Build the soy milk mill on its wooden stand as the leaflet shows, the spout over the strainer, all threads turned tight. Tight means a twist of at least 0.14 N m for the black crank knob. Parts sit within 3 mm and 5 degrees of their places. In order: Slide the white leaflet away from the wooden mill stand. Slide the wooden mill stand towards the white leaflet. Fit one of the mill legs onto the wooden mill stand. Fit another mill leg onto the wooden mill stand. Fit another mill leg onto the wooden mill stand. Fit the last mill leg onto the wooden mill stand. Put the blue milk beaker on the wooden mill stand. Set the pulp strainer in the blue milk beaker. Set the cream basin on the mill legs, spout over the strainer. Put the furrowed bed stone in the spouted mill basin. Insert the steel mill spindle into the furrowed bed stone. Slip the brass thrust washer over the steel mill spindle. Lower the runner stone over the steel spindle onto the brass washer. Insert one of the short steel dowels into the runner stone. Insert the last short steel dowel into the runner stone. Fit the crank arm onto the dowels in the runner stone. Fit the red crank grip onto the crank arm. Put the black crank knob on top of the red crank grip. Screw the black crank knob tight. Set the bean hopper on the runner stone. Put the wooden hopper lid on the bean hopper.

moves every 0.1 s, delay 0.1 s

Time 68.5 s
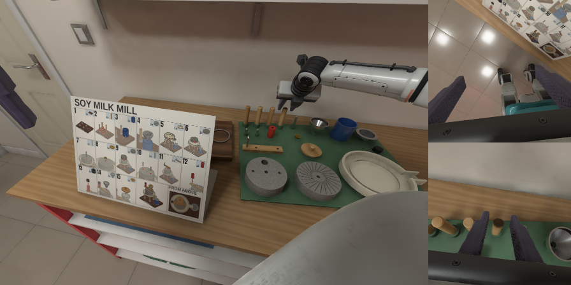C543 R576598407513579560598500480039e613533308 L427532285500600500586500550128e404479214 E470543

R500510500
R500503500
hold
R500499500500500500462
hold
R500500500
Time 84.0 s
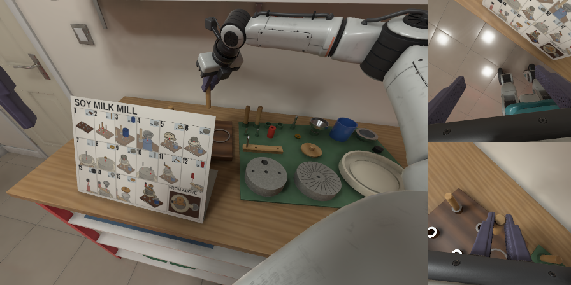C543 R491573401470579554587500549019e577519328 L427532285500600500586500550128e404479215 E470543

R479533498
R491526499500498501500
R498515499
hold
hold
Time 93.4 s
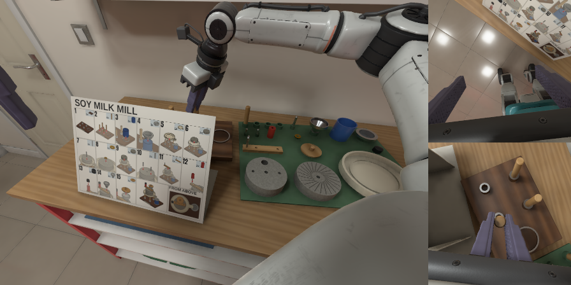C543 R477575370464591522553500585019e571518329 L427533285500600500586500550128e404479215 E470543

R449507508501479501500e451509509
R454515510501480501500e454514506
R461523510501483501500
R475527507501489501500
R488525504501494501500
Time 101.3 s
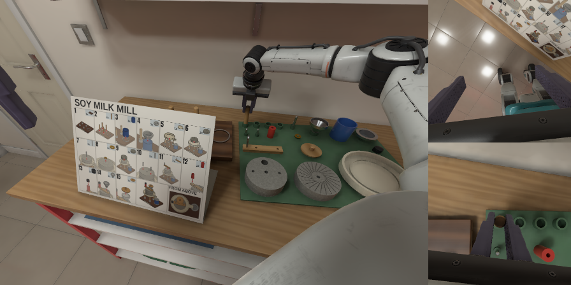C543 R537598410508591541598500480019e582525327 L427533285500600500586500550128e404479214 E470543

R477480486500485500500e506491496
R467487480500478500500e506495497
R459491476500474500500e504497498
R455493474500472500500e501498499
R454494473499471500500e500498499
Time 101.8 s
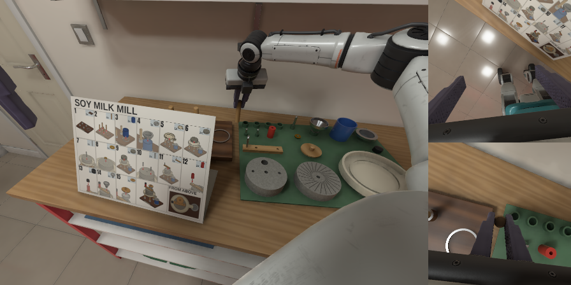C543 R521590400493590542599500516019e584522326 L427533285500600500586500550128e404479215 E470543

R454495472499471501500e497499501
R455495472500471501500e495500502
R456495471500471500500e491499503
R456495471500471500500e488499504
R457496472500472500500e485500505
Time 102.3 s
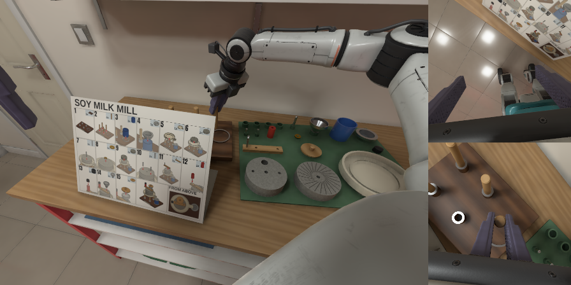C543 R496587385472591532576500565019e580521327 L427533285500600500586500550128e404479215 E470543

R460498474499474500500e484502505
R469504479499479500500e485504505
R479508486500486501500e492505503
R490507493500493501500
hold
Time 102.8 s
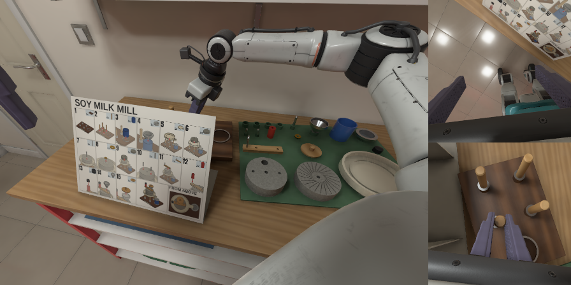C543 R480589373462591519546500589019e573523329 L427533285500600500586500550128e404479214 E470543

hold
hold
R501501500
R501504500
R501506500
R500506500
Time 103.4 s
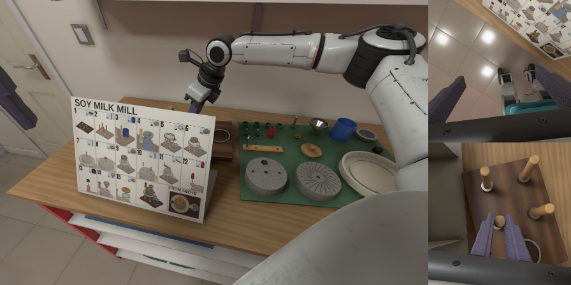C543 R479589373462591519545500589019e573524330 L427533285500600500586500550128e404479215 E470543

R500505500
R500505500
R500506500
R500506500
R500505500
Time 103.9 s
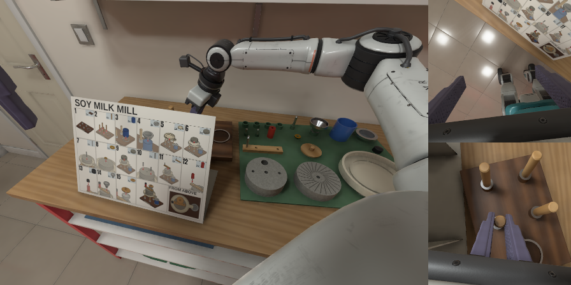C543 R480593373462591519545501589019e573525330 L427533285500600500586500550128e404479215 E470543

R500505500
R500506500
R500506500
R500506500
R500505500
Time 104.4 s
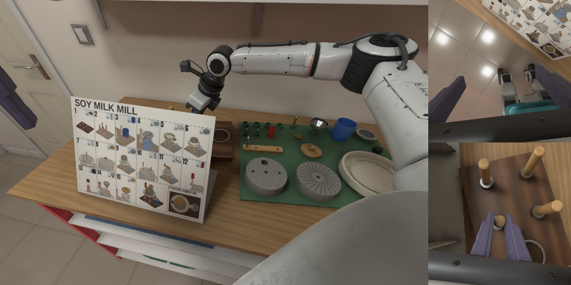C543 R480596373462591519545500589019e573527330 L427533285500600500586500550128e404479214 E470543

R500505500
hold
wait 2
R500503500500500500515
hold
hold
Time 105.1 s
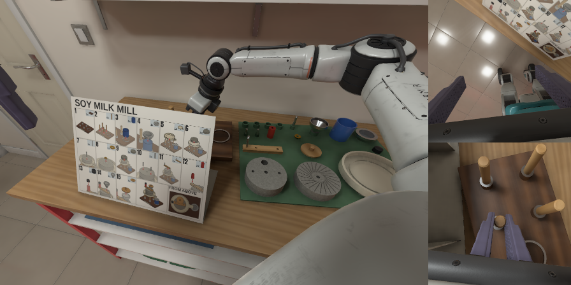C543 R479597373462590519545500589019e573527330 L427533285500600500586500550128e404479215 E470543

hold
hold
hold
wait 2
R500486501
R503474501500501500500
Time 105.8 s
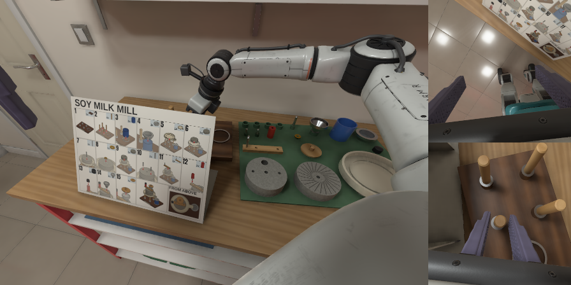C543 R480597373462591519545500589034e573527330 L427533285500600500586500550128e404479214 E470543

R514473502500505500500e511487495
R529482504500511500503e522490492
R543491506500517500500e533495488
R553497507499520500510e536500486
R556499508499521500500e538503483
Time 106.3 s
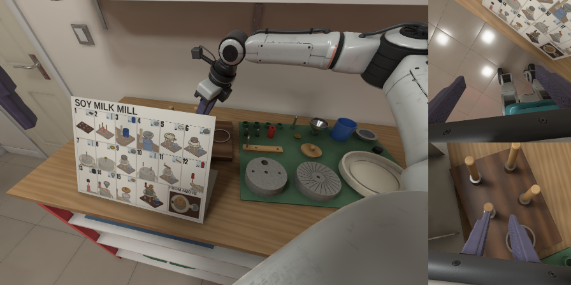C543 R491587375465590525558500581034e583523327 L427533285500600500586500550128e404479215 E470543

R557501508500521500513e534505483
R557501508500521499500
R557501508499522499507
R557501507499522499500
R556500507500521499508
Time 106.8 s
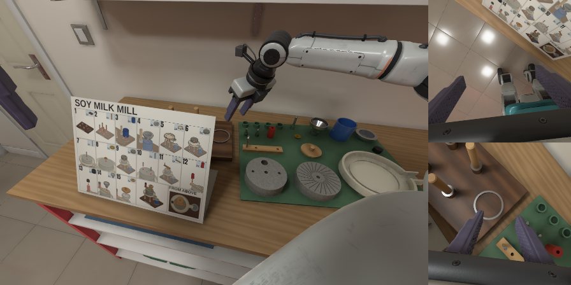C543 R522587380478590536586501551058e602526317 L427533285500600500586500550128e404479215 E470543

R557500507500521500500
R557501507500522500507
R557501507500522499500
R557501506500521499508
R558500506500521499500
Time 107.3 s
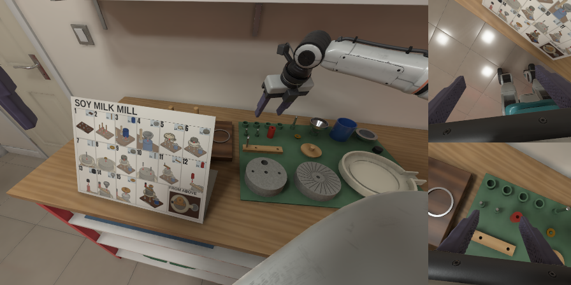C543 R553587384494590542599501513073e614532306 L427533285500600500586500550128e404479214 E470543

R558500506500522499505
R557501506499522500500
R557501505500522500500
R557500505500522499500
R557500505500521499500
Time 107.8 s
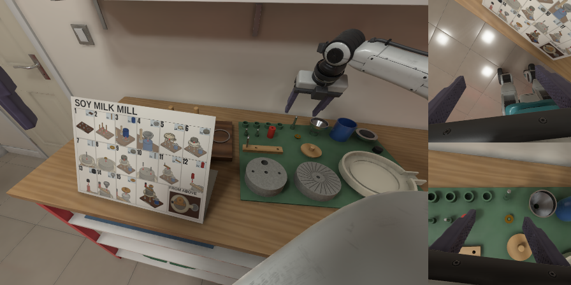C543 R585588387511591541596501472086e620536298 L427533285500600500586500550128e404479214 E470543

R557500505500521499500
R557501505500522499500
R556501505500522500500
R556502504500521499500
R554509504500520499500
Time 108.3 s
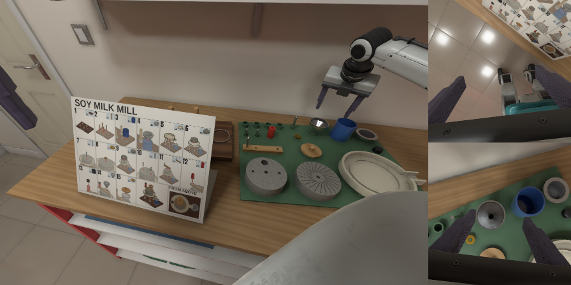C543 R619588390527591531574501433086e621537298 L427533285500600500586500550128e404479214 E470543

R548516504500519499500
R533521503501513499500
R517522501501507499500
R507515500
hold
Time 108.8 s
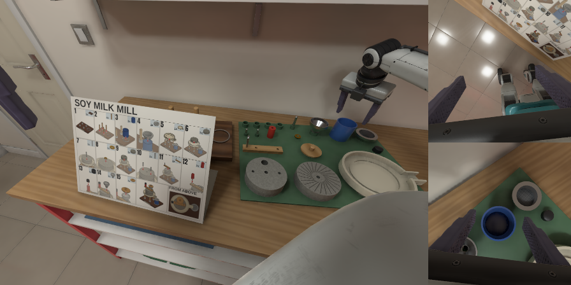C543 R638597391535591523555500417086e619536300 L427533285500600500586500550128e404479214 E470543

R499500500500500500500
hold
R499501501
R498510501
R497519500
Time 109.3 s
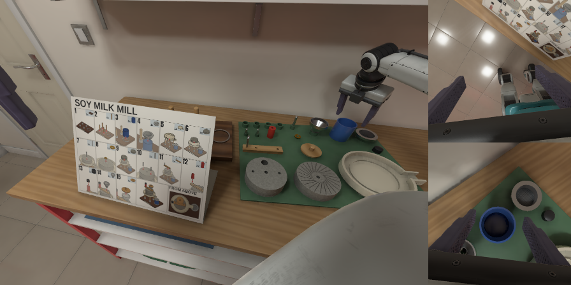C543 R638598391535591523555500416086e619536300 L427533285500600500586500550128e404479215 E470543

R497522500
R499521500
R500520500
R500518500
R500511500
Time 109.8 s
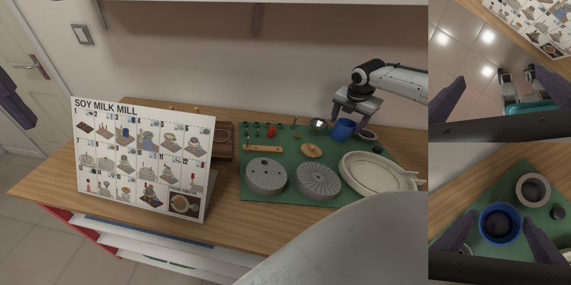C543 R637609391535591523555500416086e618537301 L427533285500600500586500550128e404479215 E470543

hold
hold
R500500499500500500460
R500500500500500500460
R500500500500500500460
hold
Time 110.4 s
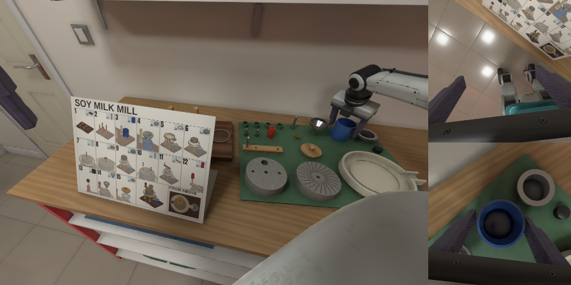C543 R637612391535591523555500416086e618537302 L427533285500600500586500550128e404479215 E470543

R500500500500500500460
R500500500500500500490
R500500500500500500490
R500500500500500500490
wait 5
R499485499500499500500
R497470498500498500500
R489459494500496500500
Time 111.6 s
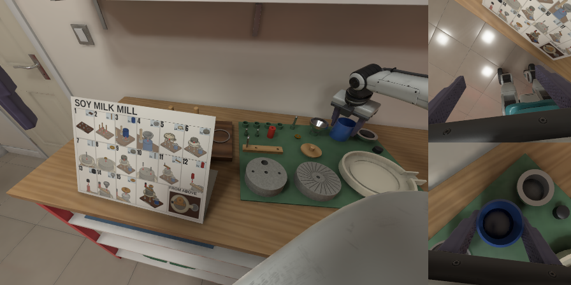C543 R637608391535591524556500417071e619537300 L427533285500600500586500550128e404479214 E470543

R480456488500493500500
R470460483500490500500
R462468479500488500500
R456476477500487500500
R452483478499486500500
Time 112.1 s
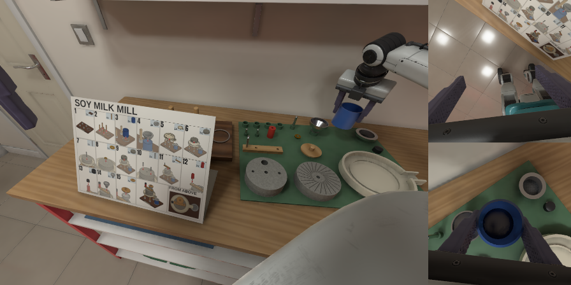C543 R624589384531590529567501426071e624538293 L427533285500600500586500550128e404479215 E470543

R448490479499485500500e501504495
R446495481499485501500e499504499
R445498484499485501500
R444500486499485501500
R443501489499485500500
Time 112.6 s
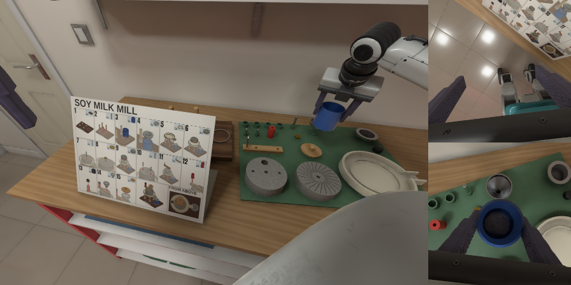C543 R594583372521591537586500450071e625538291 L427533285500600500586500550128e404479215 E470543

R442501492500484501500
R442501496500484501500
R442501499500485501500
R442501502500485500500
R443502505500484500500
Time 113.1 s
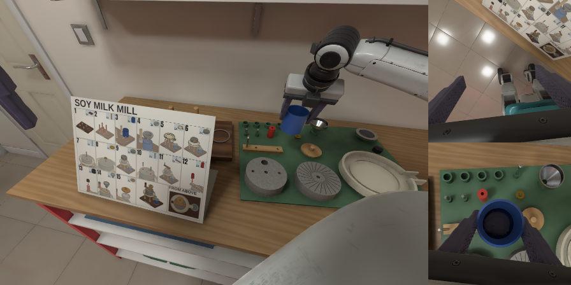C543 R562584369510591541597500476071e617534303 L427533285500600500586500550128e404479215 E470543

R444501508500485500500e474488528
R444501511500485501500
R445502514500485501500
R446506516500485500500
R448509518500485500500
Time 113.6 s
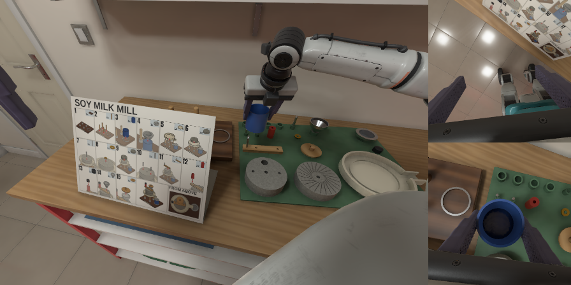C543 R535585374499591542600500502071e604530316 L427533285500600500586500550128e404479215 E470543

R450514519500485501500
R455522520501486501500e469503517
R463529518501489501500e471504514
R476531512501492501500
R489527506
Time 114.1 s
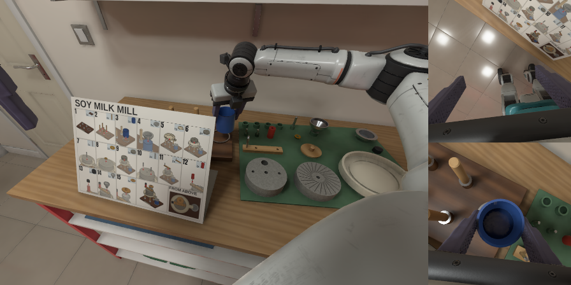C543 R508597385488591540596500529071e584531327 L427533285500600500586500550128e404479214 E470543

R498515503501498500500
R501505501500499500500
hold
hold
hold
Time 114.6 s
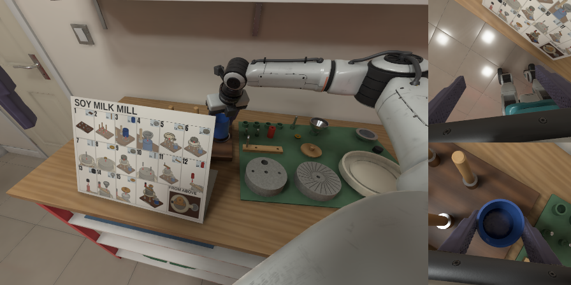C543 R506603386486591540595501532071e583533328 L427533285500600500586500550128e404479214 E470543

R500502499
R500504499
R500505499
R501505499
R501505499
R500505500
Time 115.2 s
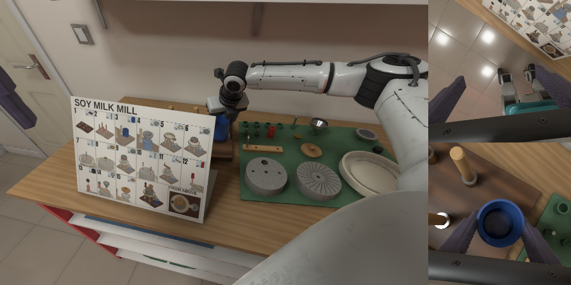C543 R506605385486591540595501532071e583534328 L427533285500600500586500550128e404479214 E470543

R500505500
R500505500
R500503500
hold
R500502500500500500500
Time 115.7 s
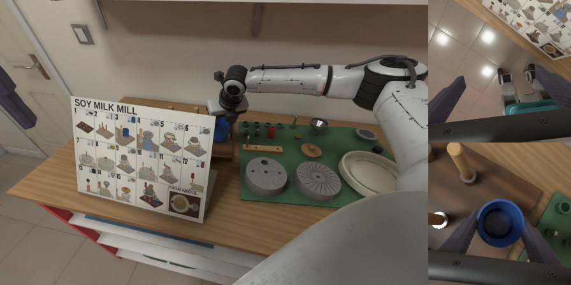C543 R506607385487591540595500531071e583535328 L427533285500600500586500550128e404479215 E470543

hold
R500500500
hold
hold
hold
R500500500500500500515
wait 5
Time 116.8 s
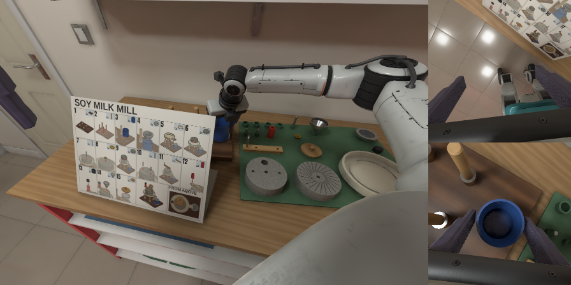C543 R506607385487591540595500531086e583535328 L427533285500600500586500550128e404479215 E470543

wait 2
R500488500
R501475500
R506464500500501500500
R513461500500503500500
R529471501499506500500
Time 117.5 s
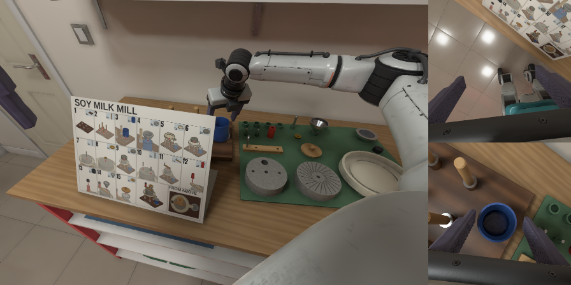C543 R509593385487591541596500530086e586531326 L427533285500600500586500550128e404479215 E470543

R543484501499509500500
R552495501499510500500e531498483
R554500502499510499500
R554503501499510499500
R554505501499510500500
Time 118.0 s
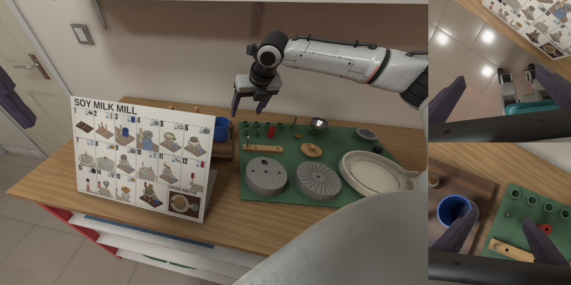C543 R536589386495591541599500512086e602531317 L427532285500600500586500550128e404479215 E470543

R555505501499511500500
R554504501499511499503
R554503501499510499500
R554504501499510500500
R554504501499511500500
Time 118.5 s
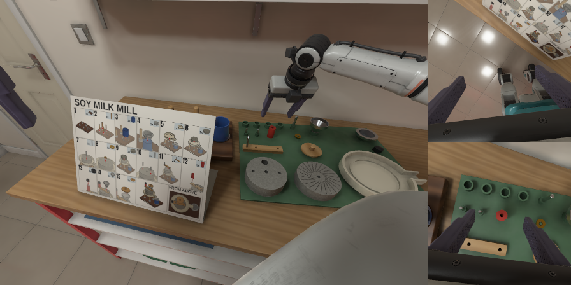C543 R563591387502592540600501495089e613534308 L427532285500600500586500550128e404479214 E470543

R554504501499511500500
R554504500499510500500
R554503500499510499500
R554503501499511499500
R554504501499511500500
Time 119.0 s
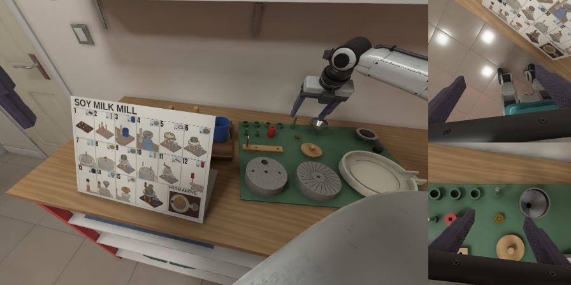C543 R595593387510593536596500473089e622537296 L427532285500600500586500550128e404479215 E470543

R554504500499510500500
R554503500499510500500
R554503501500511500500
R554504501500511499500
R553504500499510499500
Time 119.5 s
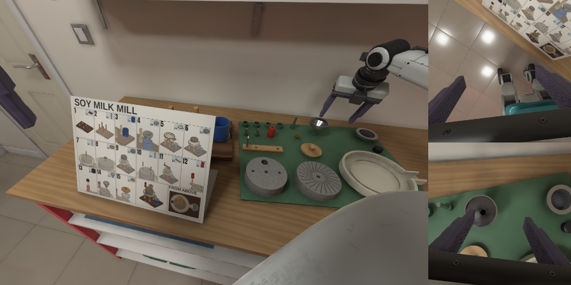C543 R622595388515593532590501456089e624537292 L427532285500600500586500550128e404479214 E470543

R553504500499510500500
R553504500500510500500
R553506501500510500500
R550513501500510500500
R544520501500509499500
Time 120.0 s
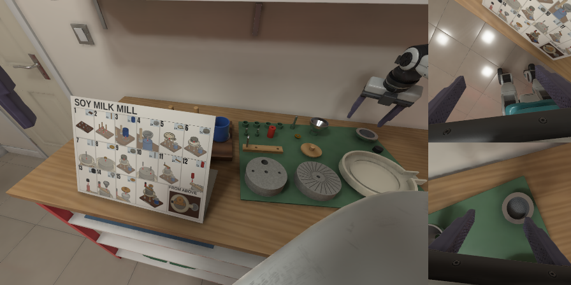C543 R651598388520594528580501440089e623537295 L427532285500600500586500550128e404479215 E470543

R530523501500506499500
R516522501500504499500
R507514500
hold
R500500500
